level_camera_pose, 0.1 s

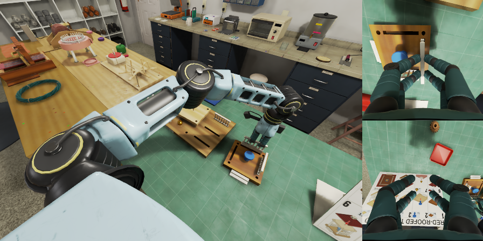R 490 271 -94, 0 100 0, -83 0 55, 26, tips 19 -22 131, 19 21 131, -19 22 131, -19 -21 131. L 318 494 334, -1 100 0, 56 0 83, 2, tips 19 9 130, 19 -10 131, -19 -9 131, -19 9 131. Base. Camera 591, 0 74 67, 100 0 0
R623568227500600500417500555026t500500500i500500500m500500500r500500500 L579624334499600500556500583002t500500500i500500500m500500500r500500500 B500500500

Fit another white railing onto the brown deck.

R623568226500600500417500555026 L580624333499600500556500583000t500486493i500523487m500522488r500479488
